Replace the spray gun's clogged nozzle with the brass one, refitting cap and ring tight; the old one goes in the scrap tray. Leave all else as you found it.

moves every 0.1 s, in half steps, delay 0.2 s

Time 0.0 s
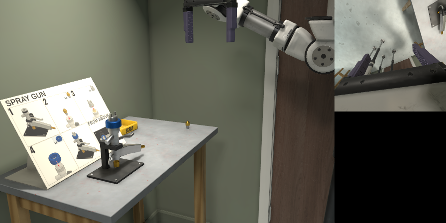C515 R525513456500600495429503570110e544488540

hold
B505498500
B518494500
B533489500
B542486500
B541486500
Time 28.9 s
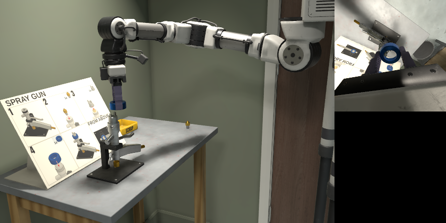C515 R463563500500600500516500401049e526513563

R487570426500588500500
R472580436500596500500
R461588446500598500500
R458594460501596502500
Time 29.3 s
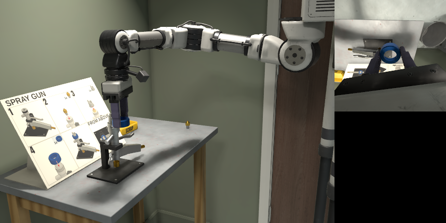C515 R463575484501600500460500409049e519518552

R460598468501594502500
R466602478501588502500
R471604485501578502500
R480600492499562503500
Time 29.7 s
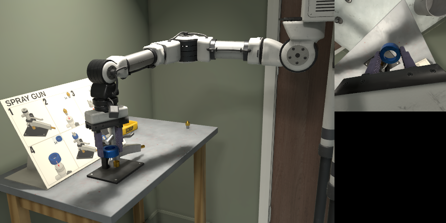C515 R455595476501600500411501454049e515528541

R490588495498546501500
R496564500498526501500
R498542501
R500522500
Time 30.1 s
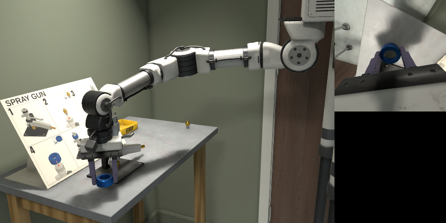C515 R452614475501600500400501493049e514537536

R500514500500500500519
hold
hold
hold
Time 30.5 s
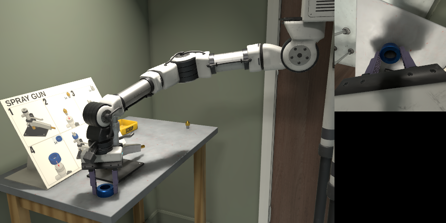C515 R452619475500600500400500495049e514539536

hold
hold
hold
hold
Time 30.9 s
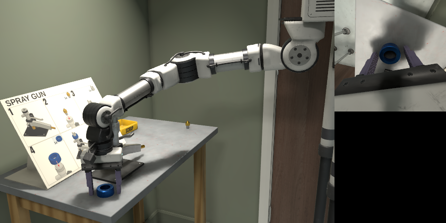C515 R452619475500600500400500495068e514539536

R500482500
R503464501501502502500
R510442503500512504500
R522430507499526509500
R533414515497544514500e517452562
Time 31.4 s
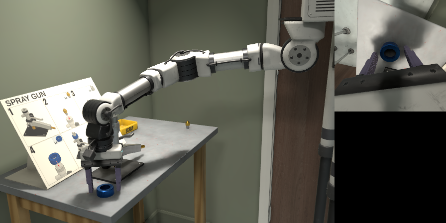C515 R452614475499600500400499496068e514535538

R542406521496558518486
R544402526491568521500
R543404531488574524500
R540404539481578524500
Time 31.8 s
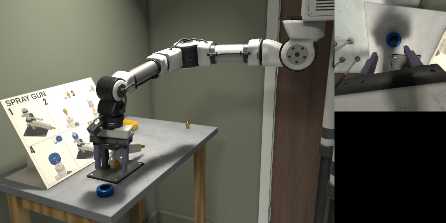C515 R459596478488599500405488529068e519524553

R536404544479580525500
R527408556475580524500
R516416567472576523500
R500432575472564521500
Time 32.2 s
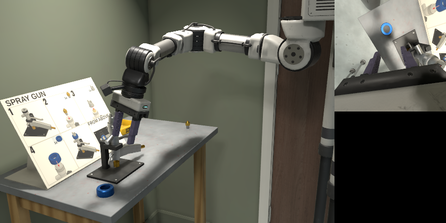C515 R467576486469595499438481576054e529513568

R485450576475554518500
R469474571478544515500
R459494562481536511500
R461512544486524507500
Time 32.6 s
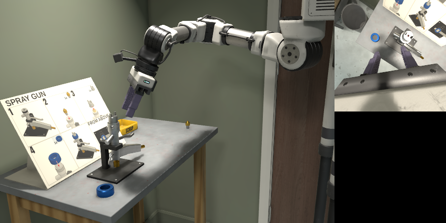C515 R467563501454589498480492598054e541512581

R471518526491514505500
R485514510497506503500
hold
hold
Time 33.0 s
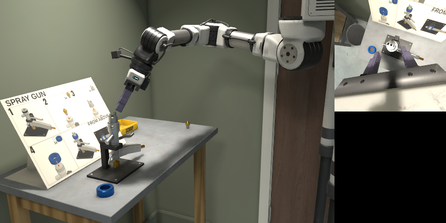C515 R460566509449586498495500600054e543516583

R500500500
R498502501
R492512501
R485524499
R480532499
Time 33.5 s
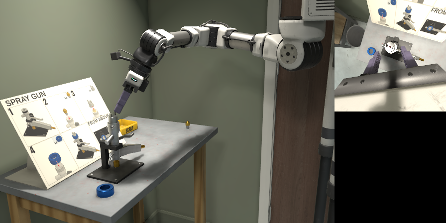C515 R460566509449586498496500600054e543516583

R480534499
R483526500
R489516500
R496506500
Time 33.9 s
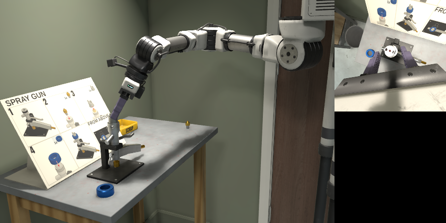C515 R456572509449586498496500600054e540520582

hold
R500500500
R500500500500500500460
R500500500500500500460
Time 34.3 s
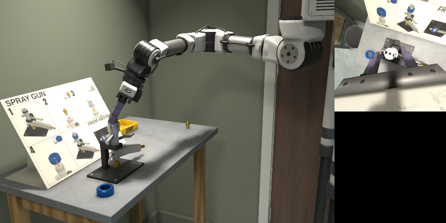C515 R455574509449586498496500600054e540520581

R500500500500500500460
hold
R500500500500500500460
R500500500500500500466
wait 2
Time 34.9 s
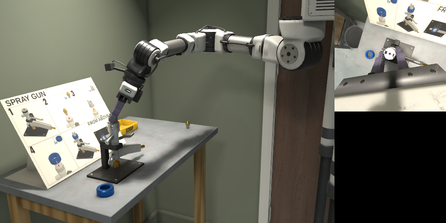C515 R455574509449586498496500600028e540520581

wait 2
R501490502
R501478502
R500466500
R501460502
R506462511500502500500
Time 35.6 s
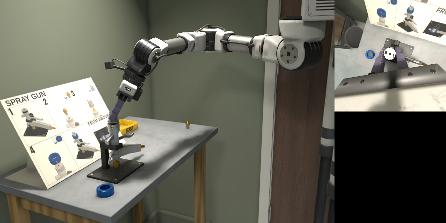C515 R455571509449586498496500600028e540518581

R515470529500506500500
R529490555499508498500
R543510580499512498500
R551530592499516498500
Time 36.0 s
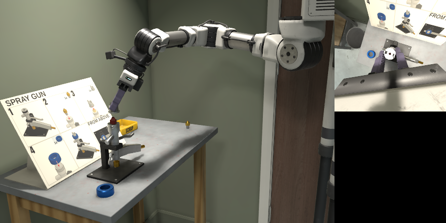C515 R457564513448586499498500600028e545515585

R552544594501518497500
R549554593501520497500
R549562591499520498500
R547568587500522500500
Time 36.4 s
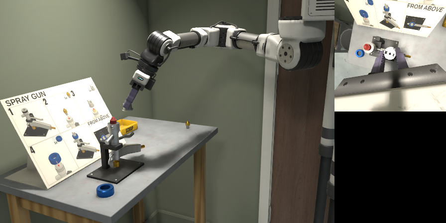C515 R467571532450586505509500600028e560519595

R546572583502522499500
R544578578502522499500
R540582575500522500500
R538588569500520500500
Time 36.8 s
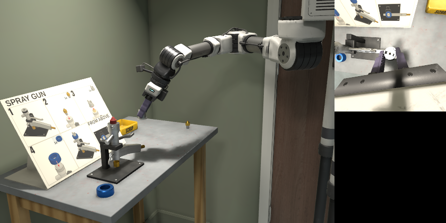C515 R477585550451587512524500597028e574526602

R534592562501518502500
R526592548501514502500
R518586532501510502500
R508564516
